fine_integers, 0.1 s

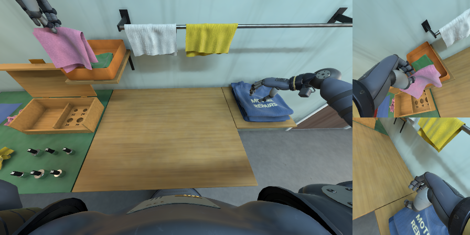R 544 -442 1023, 11 17 -98, 74 64 20, 37, tips 15 21 124, 21 72 125, 4 73 125, -13 73 122, -28 76 109. L 590 361 1318, 10 1 -99, -99 -9 -10, 1, tips 13 -41 123, 21 -58 125, 4 -57 124, -13 -55 122, -28 -55 109. Base. Head -3 54. Camera 123 -4 1456, 58 -3 -81, -5 -100 0
54389,-44165,102325,12709,28180,3156,3670,1492,2080,12415,2075,7203,12544,367,7296,12539,-1265,7342,12191,-2783,7554,10939,59005,36141,131766,-22592,20644,-1037,138,1347,-4113,12257,2144,-5758,12481,373,-5743,12435,-1297,-5460,12214,-2779,-5497,10921,0,0,0,-493,9512

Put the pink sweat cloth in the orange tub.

54392,-44182,102315,12710,28181,3158,3656,1496,2023,12416,2079,7245,12547,369,7372,12538,-1264,7393,12189,-2767,7594,10937,60032,36293,131748,-22577,20712,-1082,0,1658,-5247,11876,2071,-4939,12188,397,-5388,12277,-1280,-5345,12171,-2771,-5494,10922,-9,0,0,-479,9507
